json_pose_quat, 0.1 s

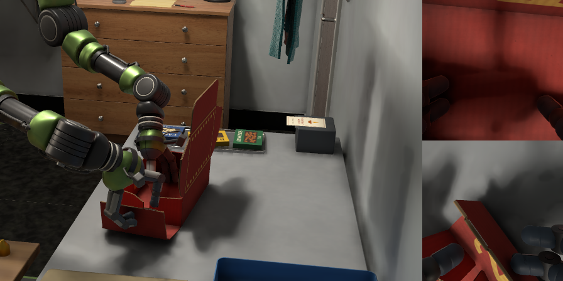R 501 -303 850, 35 11 -93, -62 -72 -32, 42, tips 0 -33 129, 12 32 130, -12 21 126. L 494 -65 801, 25 0 -97, -13 -99 -3, 83, tips 0 51 145, 12 -49 147, -12 -49 146. Camera 768 -1385 1486, -11 92 -38, 99 13 3
{"right": {"position": [0.501, -0.303, 0.850], "rotation": [0.116, -0.915, 0.358, -0.145], "gripper": 0.042, "thumb": [0.000, -0.033, 0.129], "index": [0.012, 0.032, 0.130], "middle": [-0.012, 0.021, 0.126]}, "left": {"position": [0.494, -0.065, 0.801], "rotation": [0.007, -0.990, 0.065, -0.124], "gripper": 0.083, "thumb": [0.000, 0.051, 0.145], "index": [0.012, -0.049, 0.147], "middle": [-0.012, -0.049, 0.146]}}

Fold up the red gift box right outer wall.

{"right": {"position": [0.501, -0.282, 0.850], "rotation": [0.199, -0.911, 0.332, -0.141], "gripper": 0.043, "middle": [-0.012, 0.022, 0.128]}, "left": {"position": [0.491, -0.063, 0.784], "rotation": [0.007, -0.990, 0.066, -0.121], "gripper": 0.068, "thumb": [0.000, 0.052, 0.146], "middle": [-0.012, -0.033, 0.148]}}
